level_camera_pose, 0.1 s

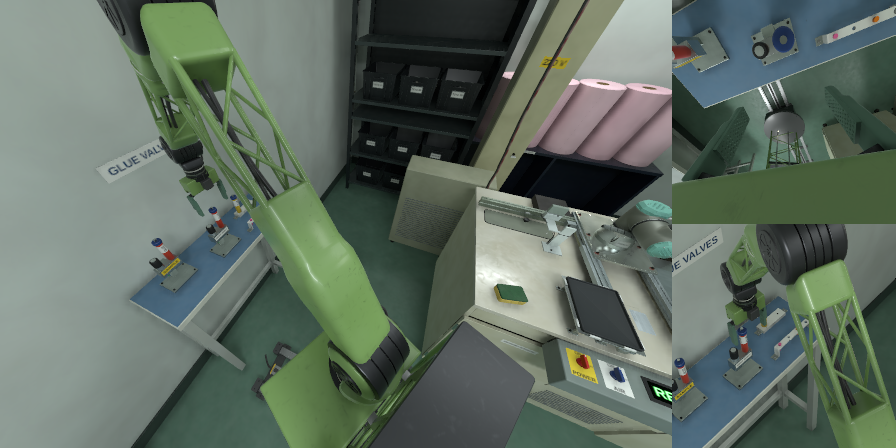R -480 582 659, 1 100 0, 50 0 87, 104. Base. Camera 877, 0 73 69, 100 0 0
R380645415501600500550500587104 B500500500

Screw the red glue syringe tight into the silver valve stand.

done
